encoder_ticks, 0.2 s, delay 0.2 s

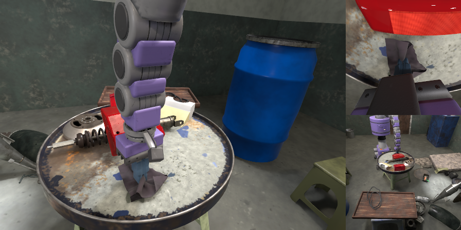R joints -30 33 9 14 6 8 -3, 547 158 514, 0 0 -100, 17 -99 0, 3. Torso joints 52. Base. Camera 213 280 870, 76 -46 -46, -48 -87 8
1707,2420,2152,2212,2112,2142,2014,3,52,0,0,2048

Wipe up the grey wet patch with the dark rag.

1646,2428,2141,2193,2115,2159,2099,5,52,0,0,2048
